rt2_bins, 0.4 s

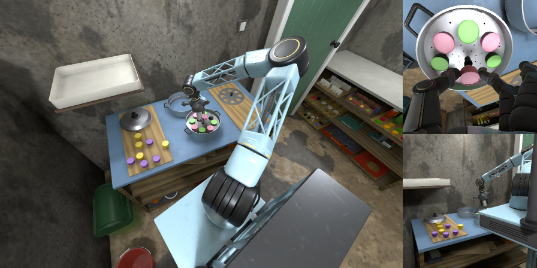R 584 -305 148, -6 -25 -97, 71 -69 14, 41, tips 0 -34 176, 30 110 167, 0 30 178, -30 116 164. Camera -1 157 925, 48 -37 -80, -61 -79 0

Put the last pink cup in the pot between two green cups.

0 133 79 113 128 128 130 212 128 128 128 128 128 128 128 128 128 128 128 128
